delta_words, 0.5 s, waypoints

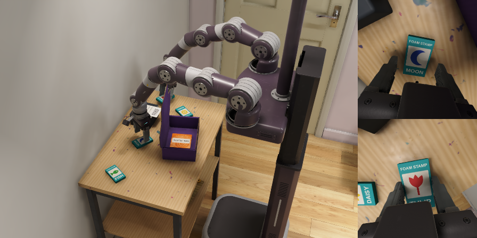R -86 1364 1798, -15 98 -14, -68 0 73, 52. L -193 1351 1472, 0 100 0, 59 0 -81, 73. Base. Camera 1403, -1 65 76, 100 1 0

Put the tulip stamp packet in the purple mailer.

R right 97 up 65 near 127 ccw 17 close 2 L right 0 tipaway 0 B500500500
